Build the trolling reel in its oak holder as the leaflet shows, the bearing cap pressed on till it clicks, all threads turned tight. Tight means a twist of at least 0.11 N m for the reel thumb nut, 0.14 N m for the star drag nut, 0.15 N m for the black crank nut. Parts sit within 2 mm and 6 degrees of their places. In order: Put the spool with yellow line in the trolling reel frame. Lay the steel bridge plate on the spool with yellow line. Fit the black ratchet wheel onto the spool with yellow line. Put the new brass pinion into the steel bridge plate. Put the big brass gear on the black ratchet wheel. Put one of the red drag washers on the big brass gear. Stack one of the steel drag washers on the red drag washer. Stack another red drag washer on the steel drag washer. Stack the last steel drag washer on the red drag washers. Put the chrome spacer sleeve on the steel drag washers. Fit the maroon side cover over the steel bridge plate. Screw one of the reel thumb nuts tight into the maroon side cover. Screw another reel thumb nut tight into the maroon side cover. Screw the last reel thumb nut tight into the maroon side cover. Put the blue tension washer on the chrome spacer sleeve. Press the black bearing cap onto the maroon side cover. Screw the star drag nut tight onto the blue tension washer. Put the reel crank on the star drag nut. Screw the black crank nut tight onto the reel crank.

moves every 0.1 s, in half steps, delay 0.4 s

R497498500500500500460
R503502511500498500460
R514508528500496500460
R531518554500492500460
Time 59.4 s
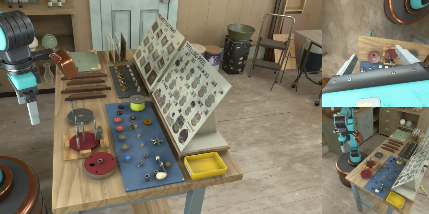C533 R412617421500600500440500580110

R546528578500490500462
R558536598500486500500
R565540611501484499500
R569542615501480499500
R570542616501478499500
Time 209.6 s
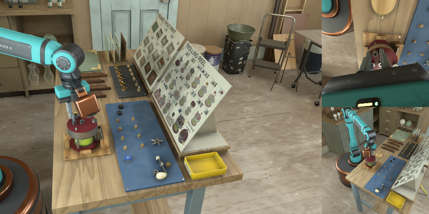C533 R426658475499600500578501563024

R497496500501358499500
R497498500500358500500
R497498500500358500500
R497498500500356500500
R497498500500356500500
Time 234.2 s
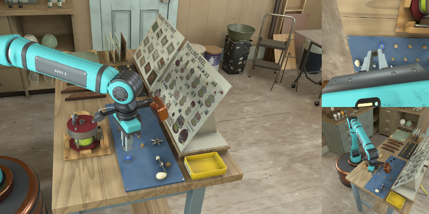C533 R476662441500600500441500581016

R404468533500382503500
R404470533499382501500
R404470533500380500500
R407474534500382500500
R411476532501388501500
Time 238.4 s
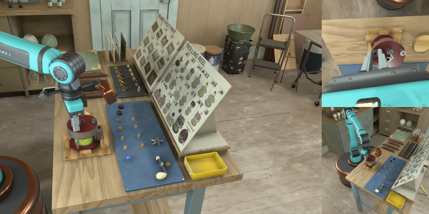C533 R431657456500600500464500593016

R496500501499644501500
R496500501500644500500
R496500501500644500500
R496500501500644500500
R496500501501644501500
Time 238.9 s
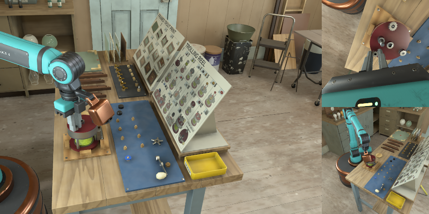C533 R431657456500600500563500578016

R496500501501646501500
R496500501501646501500
R496500501501644501500
R496500501501644501500
R496500501501644501500
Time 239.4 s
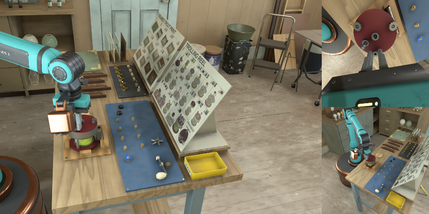C533 R431658456501600500599499485016

R496500501501636501500
R496500501501598501500
R496500501501552501510
R496500501501518501508
hold
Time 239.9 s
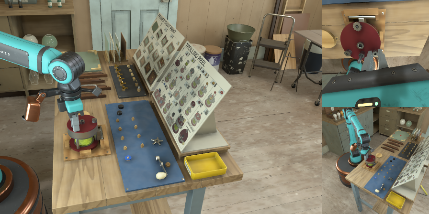C533 R431658456500600500536499407016

hold
R499496501501492499500
R499496501501452499500
R497496500500408500500
R497496500499372499500
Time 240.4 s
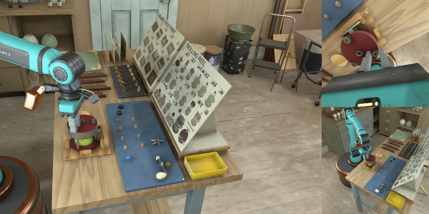C533 R431658456500600500493500400024

R497496500499360499500
R499496501499356499500
R497498500500356500500
R497498500500358500500
R497498500500358500500
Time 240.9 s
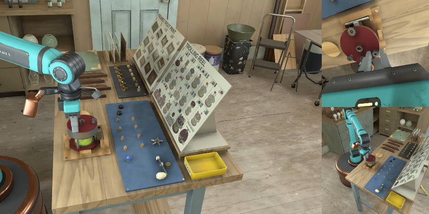C533 R431658456500600500534500406024

R497496500499358499500
R497496500499356499500
R497496500501356499500
R497496500501358499500
R497498500501358499500
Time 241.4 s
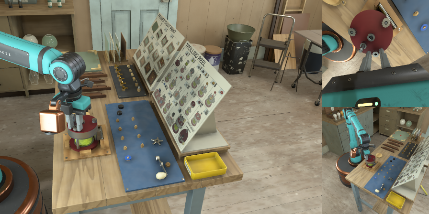C533 R431658456499600500598501482024

R497498500500358500500
R497498500500356500500
R497498500500356500500
R497498500501358499500
R497496500501358499500
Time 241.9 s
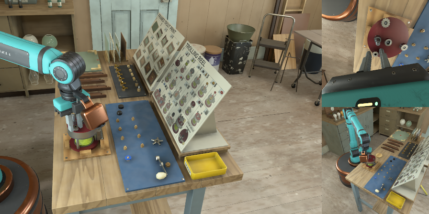C533 R431658456500600500565500576024

R497496500501358499500
R497496500500356500500
R497498500500356500500
R499498501501358501500
R499498501501358501500
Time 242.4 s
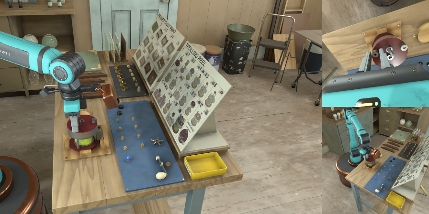C533 R431658456500600500466500594024

R497498500501358501500
R497498500500356500500
R497498500500364500500
R497496500500404500500
R497496500500450500500
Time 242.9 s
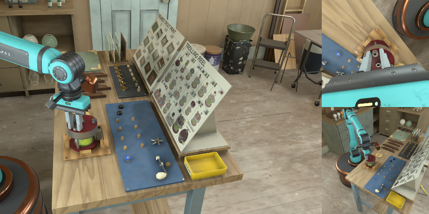C533 R431658456500600500402500518024

hold
hold
hold
R499498501500500500476
hold
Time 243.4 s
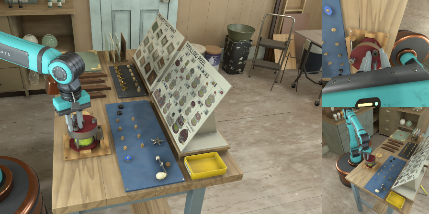C533 R431658456500600500421500439024

hold
hold
R497498500500508500500
R497498500500544500500
R497498500500586500500
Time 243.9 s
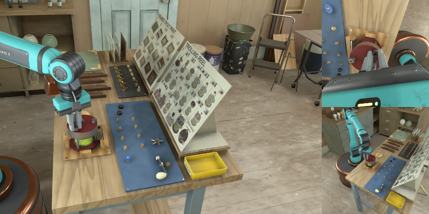C533 R431657456500600500421500438016

R497498500500618500500
R496498501500630500500
R496498501500632500500
R496498501500632500500
R496498501500632500500
R496498501500632500500
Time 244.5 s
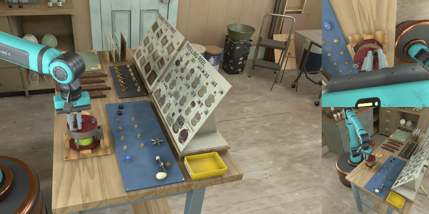C533 R431657456500600500404500472016

R496498501500632500500
R496498501500632500500
R496498501500632500500
R496498501500634500500
R496498501500634500500
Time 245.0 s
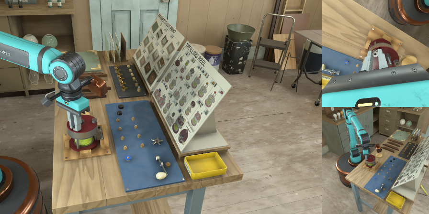C533 R431658456500600500423500563016

R496498501500634500500
R496498501500632500500
R496498501500632500500
R496498501500632500500
R496498501500632500500
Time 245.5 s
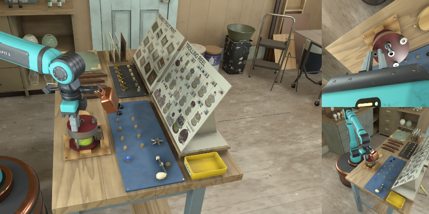C533 R431658456500600500509500600016

R496498501500632500500
R496498501500632500500
R496498501500634500500
R496498501500634500500
R496498501500632500500
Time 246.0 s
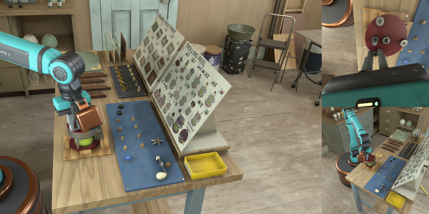C533 R431658456500600500587500549016

R496498501500632500500
R497498503500632500500
R497498503500634500500
R497498503500632500500
R496498501500626500500
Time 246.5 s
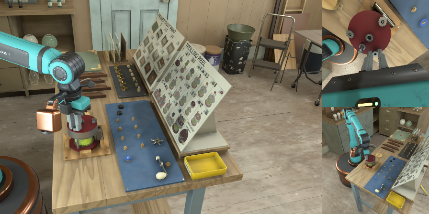C533 R431658456500600500589500455016

R497498500500588500500
R497498500500548500510
R497498500500514500508
hold
hold
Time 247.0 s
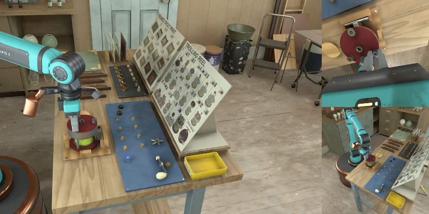C533 R431658456500600500514500401016

R499498501500492500500
R499498501500454500500
R497498500500408500500
R496496501500372500500
R496496501500360500500
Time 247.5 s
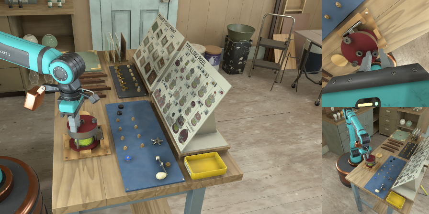C533 R431658456500600500493500400024

R496496501500358500500
R497498500500356500500
R497498500500356500500
R497498500501356499500
R499498501501358499500
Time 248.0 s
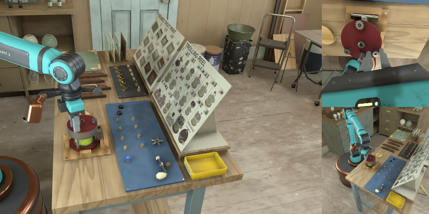C533 R431658456500600500561500421024

R497498500500358497500
R497498500499358499500
R497496500499356499500
R497496500500356500500
R497496500501358499500
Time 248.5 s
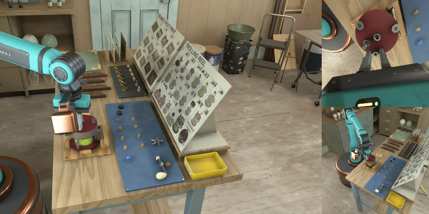C533 R431658456499600501599501513024

R497498500501358499500
R497498500501358499500
R497498500500356500500
R497498500500356500500
R497496500500358500500
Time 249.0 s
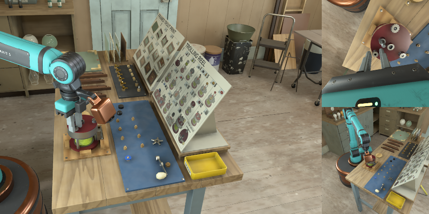C533 R431658456500600500538500592024

R497496500500358500500
R497496500501358501500
R497498500501356501500
R499498501501358501500
R499498501500364500500
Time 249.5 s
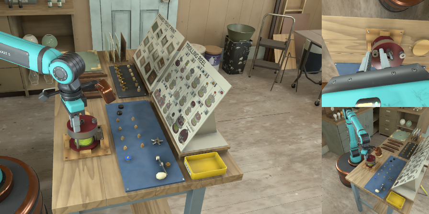C533 R431658456500600499439501579024

R497498500500404500500
R497498500500448500500
hold
hold
hold
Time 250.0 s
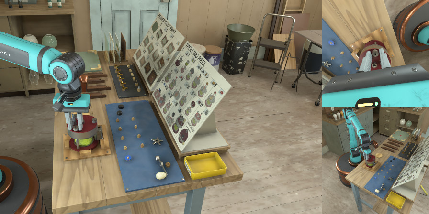C533 R431658456500600500401500489024

R497496500500502500476
hold
hold
hold
R497498500500508500500
R497498500500546500500
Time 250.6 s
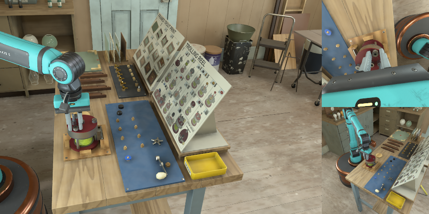C533 R431658456500600500403500476020

R497498500500592500500
R497498500500626500500
R497498500500640500500
R496498501500642500500
R496498501500642500500
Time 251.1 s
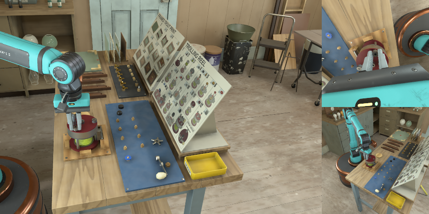C533 R431658456500600500402500482016

R496498501500642500500
R496498501500642500500
R496498501500644500500
R496498501500644500500
R496498501500644500500
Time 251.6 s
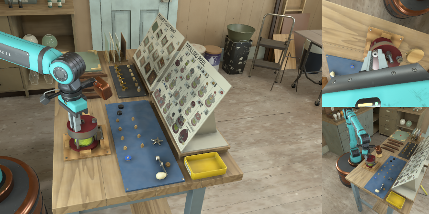C533 R431658456500600500438500578016

R496498501500642500500
R496498501500642500500
R496498501500642500500
R496498501500644500500
R496498501500644500500
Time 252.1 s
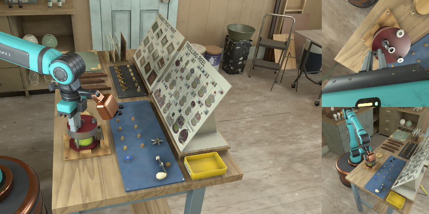C533 R431658456500600500537500593016

R496498501500642500500
R496498501500642500500
R496498501500642500500
R496498501500644500500
R497498503500644500500
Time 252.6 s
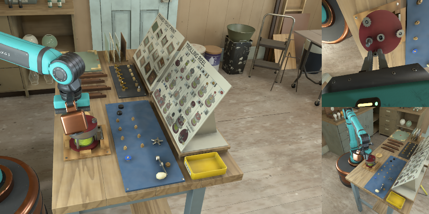C533 R431658456500600500599500515016

R497498503501642501500
R497498503501642501500
R497498503501634501500
R496498501501596501500
R497498500500552500510
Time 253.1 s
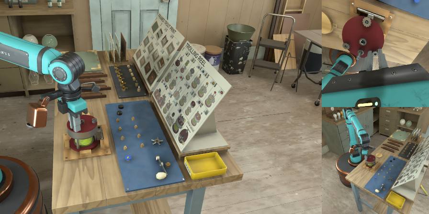C533 R431658456501600500562499422016

R497498500500516500508
hold
hold
R499496501501492501500
R499496501500454500500
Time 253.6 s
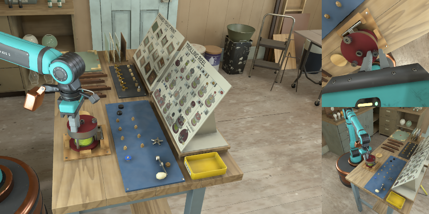C533 R431658456500600499493499400024

R497496500500408500500
R496498501501372499500
R496498501500360500500
R497498500500358500500
R497498500500356500500
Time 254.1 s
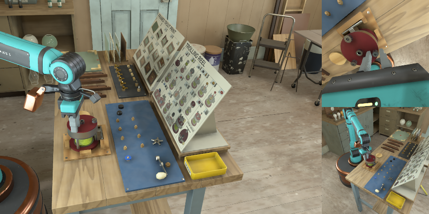C533 R431658456500600500506500400024

R497496500500356500500
R497496500500356500500
R497496500500358497500
R497498500500358497500
R497498500500358497500
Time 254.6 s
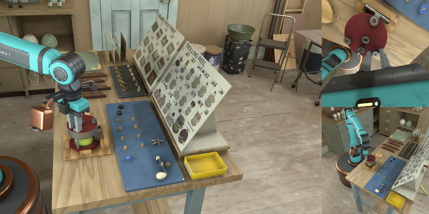C533 R431658456499600500588501452024

R497498500500356500500
R499498501500356500500
R499498501500356500500
R497496500501358499500
R496496501501358499500
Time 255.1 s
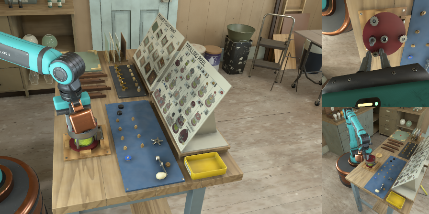C533 R431658456500600500585500552024

R497496500501358499500
R497498500500358500500
R497498500500358500500
R497498500500358500500
R497498500500356500500
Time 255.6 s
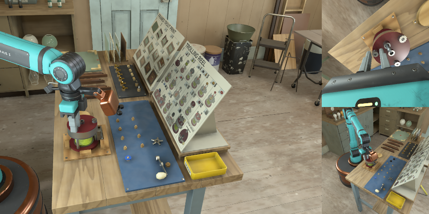C533 R431658456500600500497500600024

R497498500501356501500
R497498500501356501500
R497496500501366501500
R497496500500404500500
R497496500500450500500
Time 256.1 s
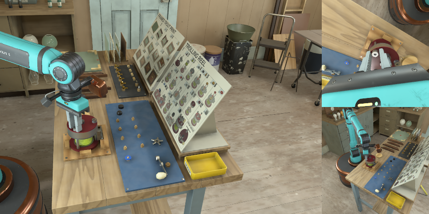C533 R431658456500600499412501548024

R499498501500484500500
hold
hold
hold
R497498500500500500476
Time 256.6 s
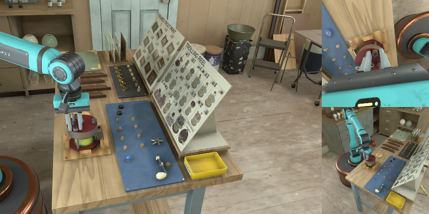C533 R431658456500600500403500477024

hold
hold
hold
R497498500500526500500
R497498500500570500500
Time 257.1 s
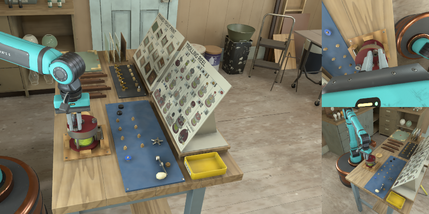C533 R431658456500600500403500476016

R497498500500612500500
R497498500500636500500
R497498500500642500500
R497498500500642500500
R496498501500642500500
R496498501500642500500
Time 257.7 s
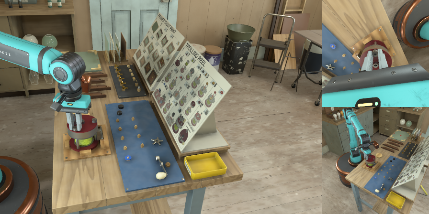C533 R431658456500600500400500507016

R496498501500644500500
R496498501500644500500
R496498501500644500500
R496498501500642500500
R496498501500642500500
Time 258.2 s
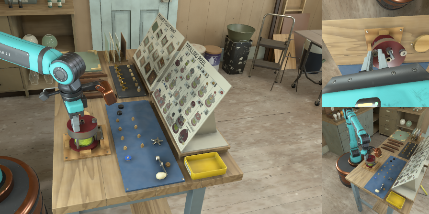C533 R431658456500600500465500594016

R496498501500642500500
R496498501500642500500
R496498501500644500500
R496498501500644500500
R497498503500644500500
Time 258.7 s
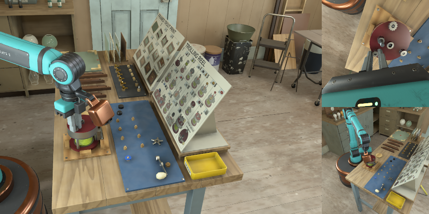C533 R431658456500600500563500577016

R497498503500642500500
R497498503500642500500
R497498503500642500500
R497498503500642500500
R497498503500642500500
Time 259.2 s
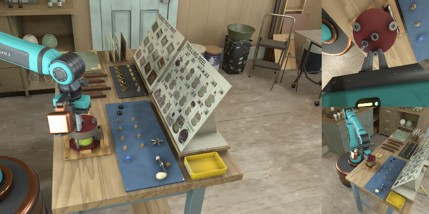C533 R431658456500600500599500483016

R497498503501642499500
R499498501501618499500
R499498501501574499500
R499498501500532500510
R499498501500508500508
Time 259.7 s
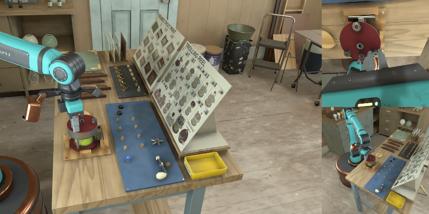C533 R431658456500600500535500406016

hold
hold
R497496500501474499500
R497496500501430499500
R497496500500388500500
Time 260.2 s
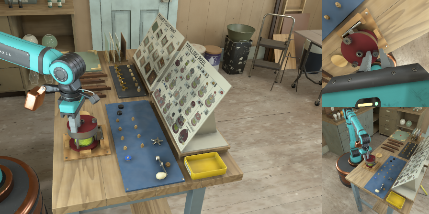C533 R431658457500600500493500400024

R497498500500364500500
R497498500500358500500
R496498501500356500500
R496496501499356499500
R496496501499356499500
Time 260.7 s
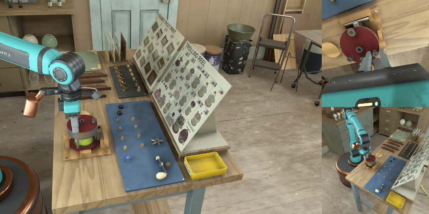C533 R431658456500600500533500406024

R497498500499358499500
R497498500500358500500
R497498500500358500500
R497496500501356499500
R497496500501356499500
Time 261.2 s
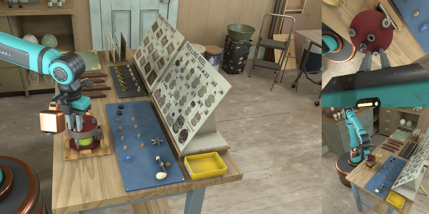C533 R431658456500600500598500482024

R497498500501356499500
R497498500501358499500
R497498500501358499500
R497496500501358499500
R497496500500358500500
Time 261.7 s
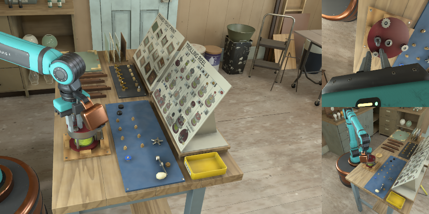C533 R431658456499600500565500576024

R499498501500358500500
R499498501500356500500
R497498500501356499500
R497498500501356499500
R497498500500358500500
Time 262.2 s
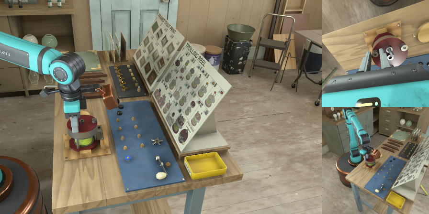C533 R431658456500600500467500594024

R497498500500358500500
R497496500500358500500
R497496500501358501500
R497496500499382501500
R499498501499426501500
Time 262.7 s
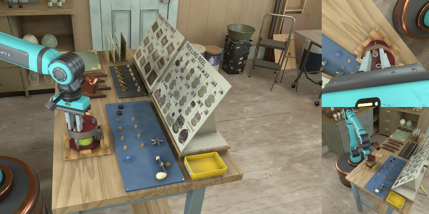C533 R431658456501600500402501518024

hold
hold
hold
hold
R497498500500500500476
